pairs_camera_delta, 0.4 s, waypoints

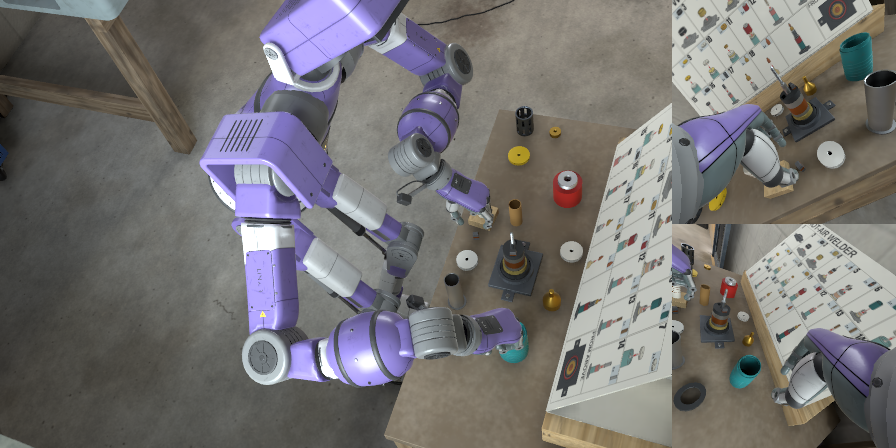R 284 211 1418, 24 52 82, 89 -46 3, 13, tips 15 27 124, 15 67 126, 6 43 74, -10 40 66. L 287 -4 1691, 26 53 81, -91 -15 38, 24, tips 15 -20 125, 15 -75 126, 6 -43 74, -10 -40 66. Base. Camera 1527, -23 -52 -82

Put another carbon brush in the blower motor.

R: position x=+0 y=+0 z=+0 rotation rx=-0.1 ry=+0.0 rz=+0.2 grip=+1 thumb thumb_x=+0 thumb_y=-1 thumb_z=+1 index index_x=+0 index_y=+0 index_z=+0 middle middle_x=+0 middle_y=+0 middle_z=+0 ring ring_x=+0 ring_y=+0 ring_z=+0 | L: position x=+0 y=+1 z=+2 rotation rx=-0.3 ry=-1.0 rz=-2.3 grip=+1 thumb thumb_x=+0 thumb_y=+1 thumb_z=+0 index index_x=+0 index_y=+0 index_z=+0 middle middle_x=+0 middle_y=+0 middle_z=+0 ring ring_x=+0 ring_y=+0 ring_z=+0 | base forward=+0 left=-1 turn_left=+0.0
